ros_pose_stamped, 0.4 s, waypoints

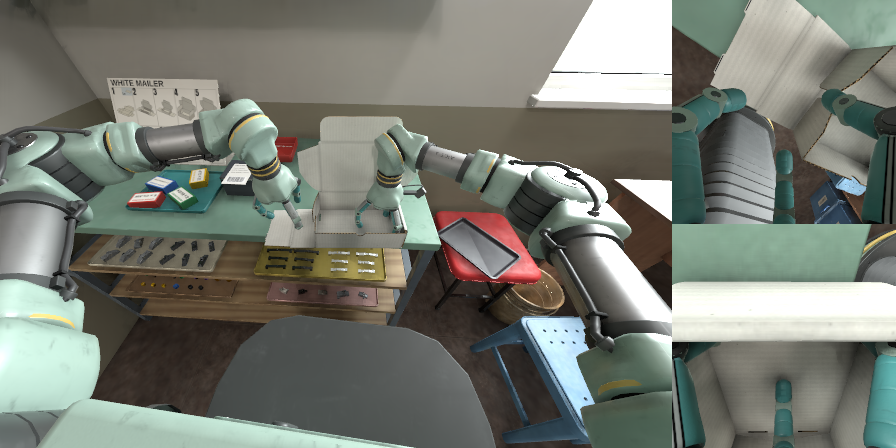R 569 -64 17, -1 0 -100, -92 40 1, 91, tips 0 -53 147, 46 26 147, -48 27 147. L 501 179 100, 22 -8 -97, 92 -31 24, 75, tips 0 45 146, 39 -23 146, -40 -23 146. Base. Head 7 46. Camera 103 10 491, 69 8 -72, 12 -99 0
right_pose: {position: {x: 0.5687, y: -0.0635, z: 0.0174}, orientation: {x: 0.550, y: -0.835, z: -0.003, w: 0.003}}
right_gripper: {position: 0.0915}
right_thumb: {thumb_x: 0.0000, thumb_y: -0.0530, thumb_z: 0.1469}
right_index: {index_x: 0.0458, index_y: 0.0263, index_z: 0.1468}
right_middle: {middle_x: -0.0482, middle_y: 0.0272, middle_z: 0.1467}
left_pose: {position: {x: 0.5012, y: 0.1788, z: 0.1001}, orientation: {x: 0.806, y: 0.580, z: 0.070, w: 0.097}}
left_gripper: {position: 0.0752}
left_thumb: {thumb_x: 0.0000, thumb_y: 0.0453, thumb_z: 0.1464}
left_index: {index_x: 0.0395, index_y: -0.0226, index_z: 0.1464}
left_middle: {middle_x: -0.0401, middle_y: -0.0229, middle_z: 0.1465}
base: {forward: 0.0000, left: 0.0000, turn_left: 0.000}
head: {pan: 0.116, tilt: 0.805}

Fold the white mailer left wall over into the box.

right_pose: {position: {x: 0.5669, y: -0.0633, z: 0.0047}, orientation: {x: 0.550, y: -0.835, z: 0.000, w: 0.002}}
right_gripper: {position: 0.0975}
right_thumb: {thumb_x: 0.0000, thumb_y: -0.0530, thumb_z: 0.1459}
right_index: {index_x: 0.0464, index_y: 0.0290, index_z: 0.1480}
right_middle: {middle_x: -0.0521, middle_y: 0.0294, middle_z: 0.1465}
left_pose: {position: {x: 0.4605, y: 0.2563, z: 0.0729}, orientation: {x: 0.764, y: 0.603, z: 0.224, w: 0.042}}
left_gripper: {position: 0.0747}
left_thumb: {thumb_x: 0.0000, thumb_y: 0.0464, thumb_z: 0.1466}
left_index: {index_x: 0.0397, index_y: -0.0227, index_z: 0.1464}
left_middle: {middle_x: -0.0399, middle_y: -0.0223, middle_z: 0.1465}
base: {forward: -0.0001, left: -0.0002, turn_left: 0.001}
